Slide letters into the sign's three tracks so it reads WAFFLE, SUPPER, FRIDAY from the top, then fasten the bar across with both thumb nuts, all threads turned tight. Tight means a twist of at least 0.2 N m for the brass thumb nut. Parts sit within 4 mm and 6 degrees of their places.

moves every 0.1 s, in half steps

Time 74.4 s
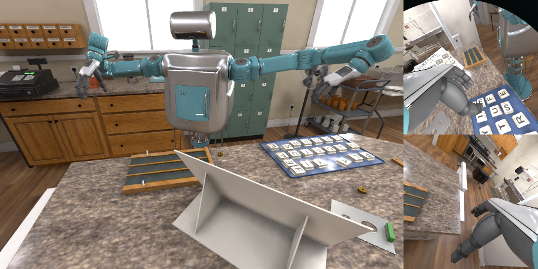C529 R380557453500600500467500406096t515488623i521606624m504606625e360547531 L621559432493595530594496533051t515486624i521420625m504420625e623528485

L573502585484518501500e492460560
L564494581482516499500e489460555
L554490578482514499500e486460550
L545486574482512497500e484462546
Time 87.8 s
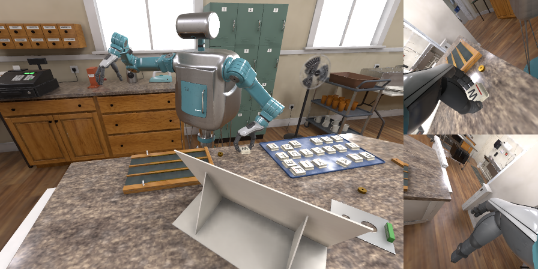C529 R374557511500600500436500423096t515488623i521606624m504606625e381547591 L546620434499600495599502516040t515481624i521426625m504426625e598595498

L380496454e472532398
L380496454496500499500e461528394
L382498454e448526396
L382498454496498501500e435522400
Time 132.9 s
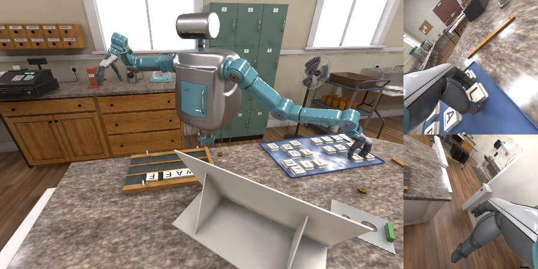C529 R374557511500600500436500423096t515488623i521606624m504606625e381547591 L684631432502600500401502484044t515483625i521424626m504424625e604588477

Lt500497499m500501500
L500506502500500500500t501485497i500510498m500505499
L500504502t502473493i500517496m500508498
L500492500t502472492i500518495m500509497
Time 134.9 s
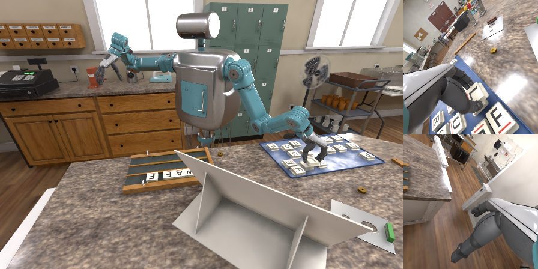C529 R374557511500600500436500423096t515488623i521606624m504606625e381547591 L615621412501600500400501494039t516481624i521427625m504426625e575609472

L375498494502504500500e350536463
L374498500502506500500t501485497e363520482
L377498506500506502500e363510496
L379498510500504502500e365498506
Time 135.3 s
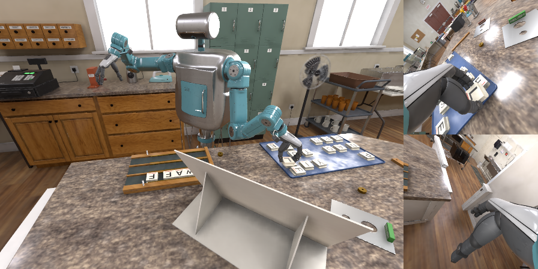C529 R374557511500600500436500423096t515488623i521606624m504606625e381547591 L589620412500600499400500497039t516481624i521427625m504426625e544614468

L399498510502504500500e412498516
L428498508e461500518
L463500506
hold
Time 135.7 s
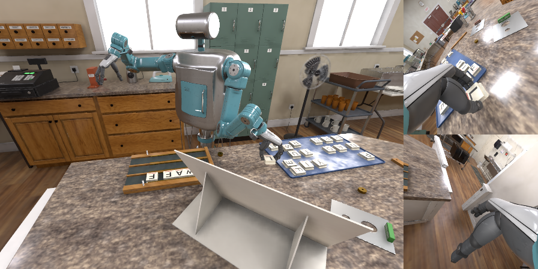C529 R374557511500600500436500423096t515488623i521606624m504606625e381548591 L572619414501600500400501499039t516481624i521427625m504426625e532614471

hold
hold
hold
L500500500 B502496503
B507488508
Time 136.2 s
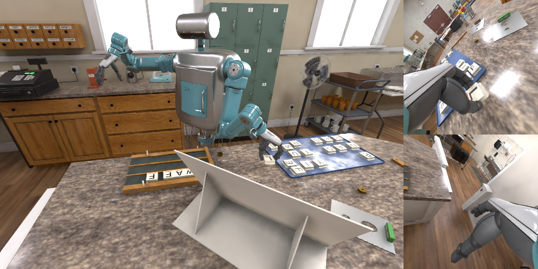C529 R374557510500600500436500423096t515488623i521606624m504606625e381548591 L572620414500600500400500499039t516481624i521427625m504426625e531614471

B512478514
B517469519
B522461525
B526455529
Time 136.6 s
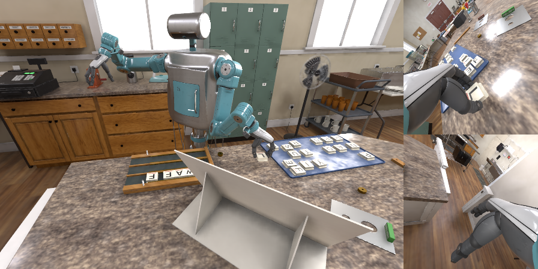C529 R363557506500600500440500420096t515488623i521606624m504606625e363548586 L566620420500600500400500494039t516481624i521427625m504426625e520614475

B529450532
B531446535
B532444537
B532445536
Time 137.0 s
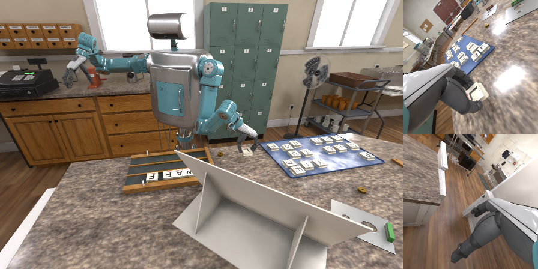C529 R338557494500600500450500413096t515488623i521606624m504606625e332548574 L549619432500600500402500483039t516481624i521427625m504426625e500614481

B531446535
B529449533
B526454530
B523461526
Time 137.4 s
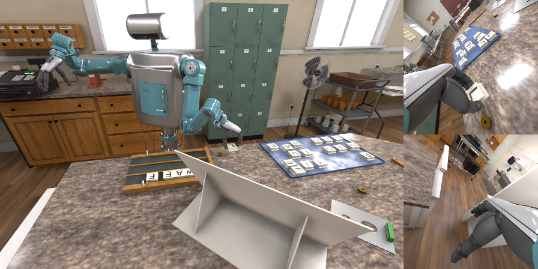C529 R319557482500600500458500409096t515488623i521606624m504606625e303548560 L535619440500600500404500474039t516481624i521427625m504426625e480614485

B518468521
B513476515
B508486509
hold
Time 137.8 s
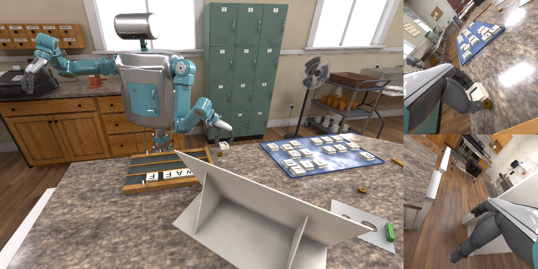C529 R307558473500600500464500407096t515488623i521606624m504606625e289548552 L525619444500600500405500468039t516481624i521427625m504426625e470614485

hold
hold
hold
hold
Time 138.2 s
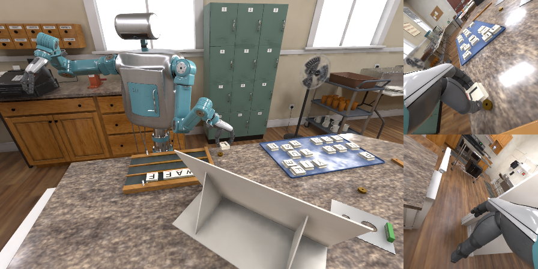C529 R308557473500600500464500407096t515488623i521606624m504606625e290548552 L526620444500600500405500468039t516481624i521427625m504426625e470614485

hold
hold
hold
hold
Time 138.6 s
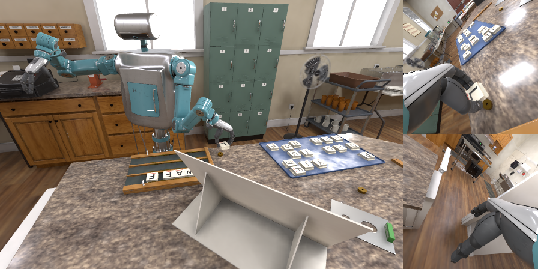C529 R308557473500600500464500407096t515488623i521606624m504606625e290548552 L526620444500600500405500468039t516481624i521427625m504426625e470614485

L491498480t500486497i500509498
L481498456498502500500
L467498430
L454496409498504500500e484478451
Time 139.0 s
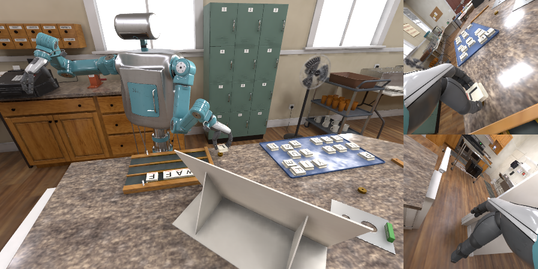C529 R308557473500600500464500407096t515488623i521606624m504606625e290548552 L522619436500600500405500468039t515481624i521427625m504426625e468612480

L443494401496504499500t501484497i499509498m500506498e484476449
L439494405496504497500e480474452
L432494410496504499500e475470455
L425494413494504499500i500510498e473468457
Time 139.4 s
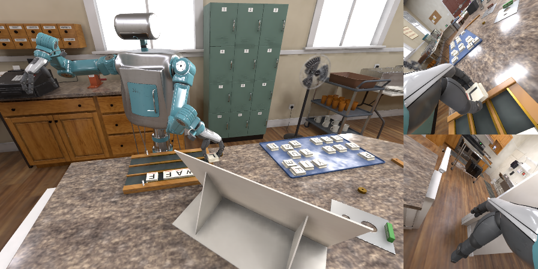C529 R308557473500600500464500407096t515488623i521606624m504606625e290547552 L509618415501600498404501471039t515481624i521427625m504427625e463606469

L418496420494506499500t502483497e470468463
L413496427496506499500e465468466
L407494436496504499500e462466471
L402494445496504499500e460466475
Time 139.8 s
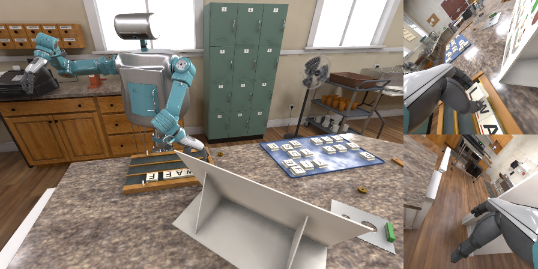C529 R308557473500600500464500407096t515488623i521606624m504606625e290548552 L492617401502600496403501474039t515481624i521427625m504427625e456599462

L396494455494506499500
L393496462t501484497
L389494472496504499500
L388494480496504499500
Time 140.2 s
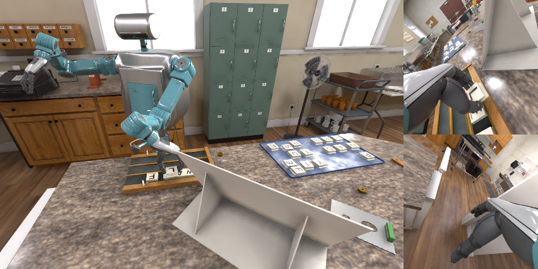C529 R308557473500600500464500407096t515488623i521606624m504606625e290548552 L470616391503600493403502477039t516481624i521427625m504427625e446591458

L386496489496504499500
L387498496496506499500
L388504504
L395510507498504500500e467468501
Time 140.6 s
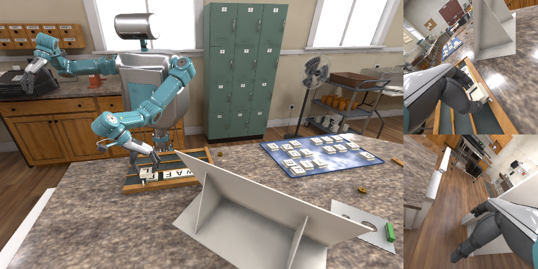C529 R308557473500600500464500407096t515488623i521606624m504606625e290548552 L442616390505599490402503481039t516481624i521427625m504427625e435582459

L419518509e482478499
L448522508498502502500e494488497
L475514504e500496500
L494506501
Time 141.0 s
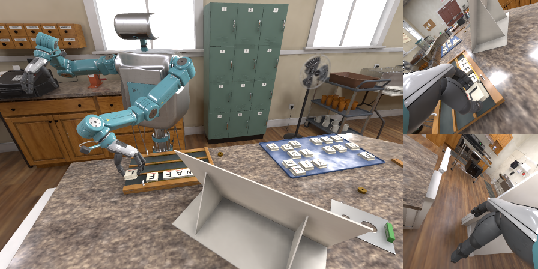C529 R308557473500600500464500407096t515488623i521606624m504606625e290547552 L430619392505599488402502482039t516481624i521427625m504427625e433579458

hold
hold
hold
hold
hold
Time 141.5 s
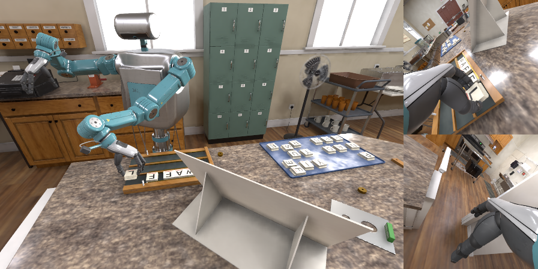C529 R308557473500600500464500407096t515488623i521606624m504606625e290547552 L430620391504599488402502482039t516481624i521427625m504427625e433579458

L501514496502500500500
L501526494504500499500e513496484
L503526496t500485498i500509499e516500486
L504522501502500500500e511506496
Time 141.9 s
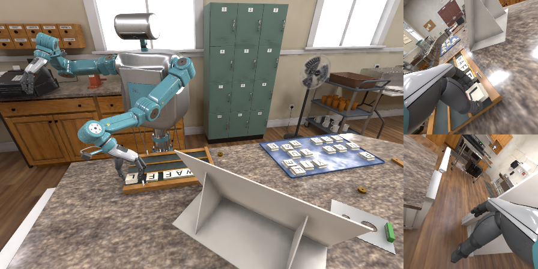C529 R308557473500600500464500407096t515488623i521606624m504606625e290548552 L430624391505599490402503482039t515481624i521427625m504427625e435579456

L503512507e505512505
L502508512t501486497i499508498e505516509
L507506507512500502500t501488498i499507499m500504499e505496493
L514508500522500504500t500490498i499506499e508474475
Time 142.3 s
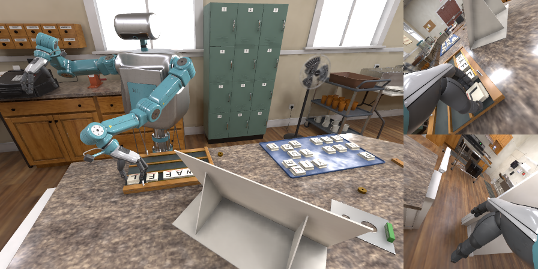C529 R308557473500600500464500407096t515488623i521606624m504606625e290547552 L431626392504600496402503483040t516481625i521427626m504427625e436580456

L520508499517500505500i500505499e508484479
L526504500510500504500e509502495
L532502503t500488498i500506499e507518507
L538502504t500490498i500505499m500503499e506528515
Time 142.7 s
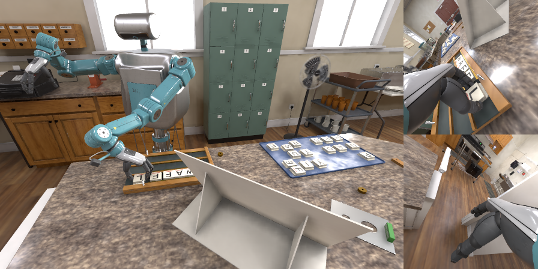C529 R308557473500600500464500407096t515488623i521606624m504606625e290547552 L437627393502600502402502483040t515481624i521427625m504427625e438579454

L542502505498500502500t500497500i500502500m500501500e504536523
L543500507495500503500t500501500i500499500m500499500e506538527
L539500508t500501500i500498500m500498500
L535502508t500501500i500498500m500498500
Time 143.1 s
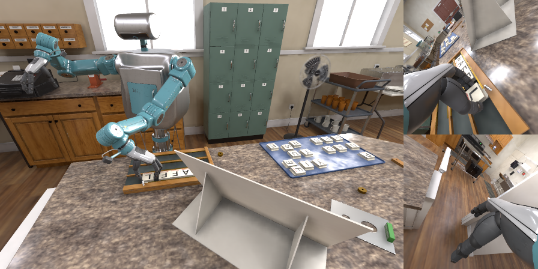C529 R308557473500600500464500407096t515488623i521606624m504606625e290547552 L445627394500600500402500483043t515483625i521426625m504426625e439586459

L526500504t500502500i500497500m500497500
L516500503t500504500i500496500m500496500
L508500501t500503500i500497500m500495500
hold
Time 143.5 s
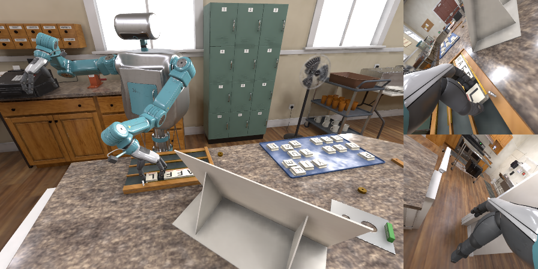C529 R308557473500600500464500407096t515488623i521606624m504606625e290547552 L449627395500600500402500483050t515487625i521422625m504421625e441589460

hold
Lm501500500
L500498500m500501500
L500488500e488494502
L502474500t500499500i500499500e483490503
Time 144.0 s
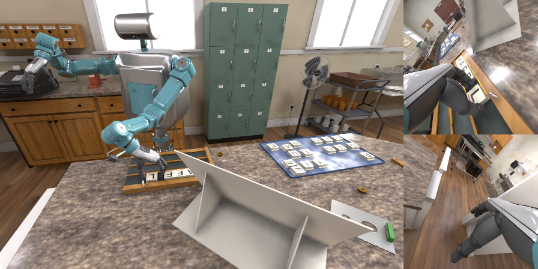C529 R308557473500600500464500407096t515488623i521606624m504606625e290548552 L449626395500600500402500483051t515487625i521422625m504421625e440589460

L518466503500506500500e489498508
L539466506500512500500
L575480514500522500500m500500501e535546522
L602494519500530500500e568568527
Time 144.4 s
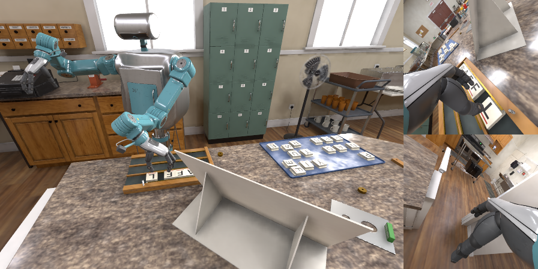C529 R308557473500600500464500407096t515488623i521606624m504606625e290547552 L461619397500600500400500495050t515486625i521421625m504421625e442592463

L616502523500534500500e594572530
L618502523500536500500e607564530
L618502521500538498500e602552533
L618502521500538498500e591540535
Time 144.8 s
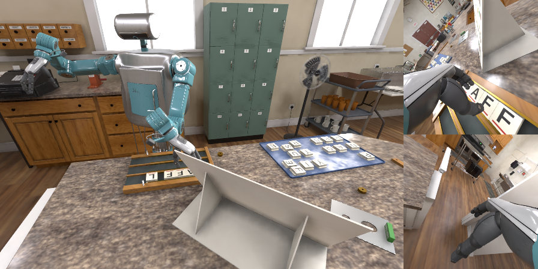C529 R308557473500600500464500407096t515488623i521606624m504606625e290548552 L486620401500600500402500522050t515486625i521421625m504421626e463606469

L618502523500536500500e585530538
L618504523498536500500e585524540
L618504521498536500500
L620502522500536500500
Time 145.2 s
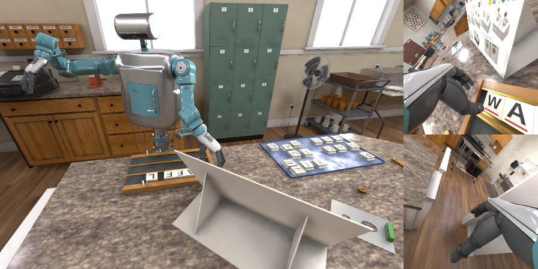C529 R308557473500600500464500407096t515488623i521606624m504606625e290548552 L512620405500600499412500548050t515486625i521421625m504421626e481611478

L620502524500536498500
L618502523498536498500
L618502523498536500500
L618504521500536500500
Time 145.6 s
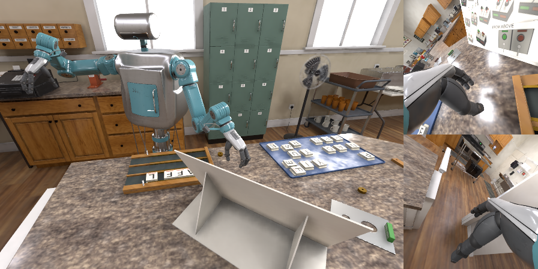C529 R308557473500600500464500407096t515488623i521606624m504606625e290548552 L538621410500600499428501570050t515486625i521421625m504421626e499611485

L618504521500536500500
L618502523498536500500
L618502523498536500500
L618502523498536498500
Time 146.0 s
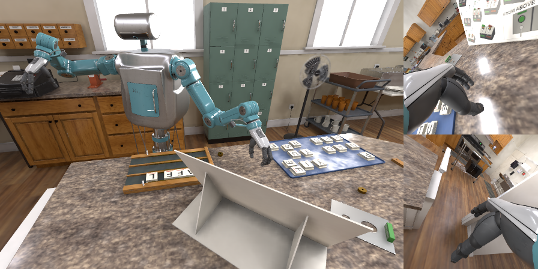C529 R308557473500600500464500407096t515488623i521606624m504606625e290548552 L563621415500600499450501587050t515486625i521421625m504421626e515605491

L618502521498536498500
L616504521498534498500
L610502522500534498500
L604502521500532498500
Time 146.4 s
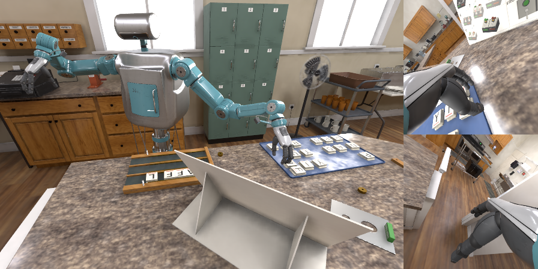C529 R308557473500600500464500407096t515488623i521606624m504606625e290548552 L588622419500600498474501597050t515486625i521421625m504421626e531592490

L588502517500526498500
L567504513500520498500
L539502508500512498500
L515502505
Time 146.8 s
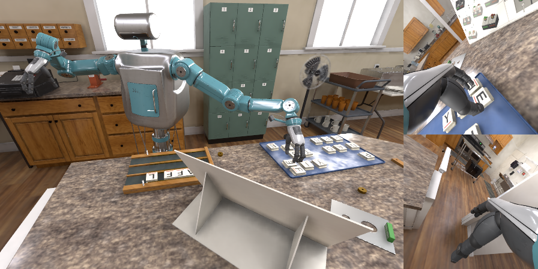C529 R308557473500600500464500407096t515488623i521606624m504606625e290548552 L600622421500600498486502599050t515486625i521421625m504421626e540577485

hold
L500500500500500500500
hold
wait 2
L500504500t500496500i500504500m500504500
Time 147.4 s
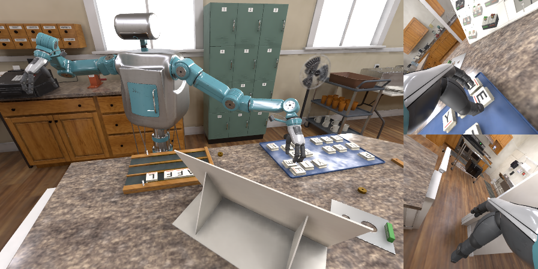C529 R308557473500600500464500407096t515488623i521606624m504606625e290548552 L600622421500600498486502599050t515486625i521421625m504421626e540577485

L500506498502500500500t500490500i500510500m500510500
L500510498t500488500i500512500m500513500
L498512498502500500500t500488500i500511500m500506500
L498510498502500500500t500496500i500506500m500505500
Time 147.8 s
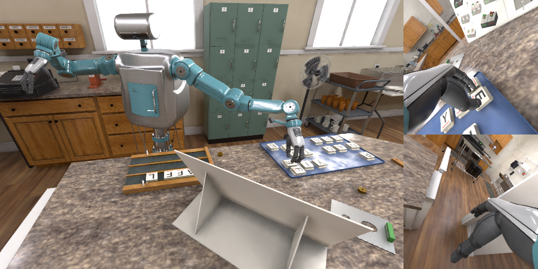C529 R308557473500600500464500407096t515488623i521606624m504606625e290548552 L600624421500600499487501599025t515473625i521434626m504433626e540576484

L500508498t500496500
L500512500t500495499i500504499m500504499
L500516500t500498500i500501500m500501500
L500514500i500499500
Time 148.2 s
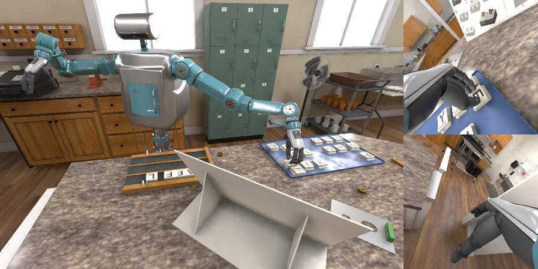C529 R308557473500600500464500407096t515488623i521606624m504606625e290548552 L600627421500600500486500599018t515470624i521437625m504436625e540576483

L500510500
Li500499500
L500504502502500500500
hold
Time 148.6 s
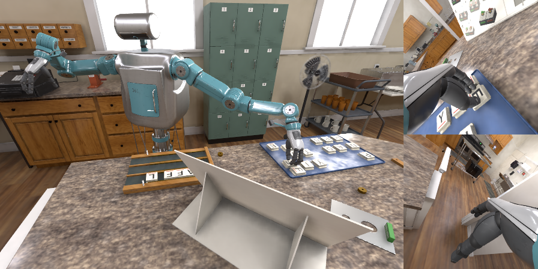C529 R308557473500600500464500407096t515488623i521606624m504606625e290548552 L600627421500600500487500599020t515470625i521436625m504436626e540576483

L500504500t500501500
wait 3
Lm500500499
hold
L500504502
L501506508
L501504516t500501500m500500501
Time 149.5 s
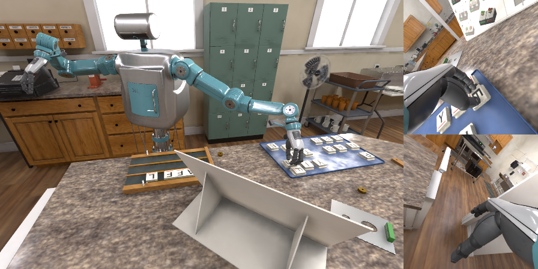C529 R308557473500600500464500407096t515488623i521606624m504606625e290548552 L600627421500600500486500599019t515470624i521436625m504436625e540576483

L502504523
L503504521
L502504512
Lt499502500
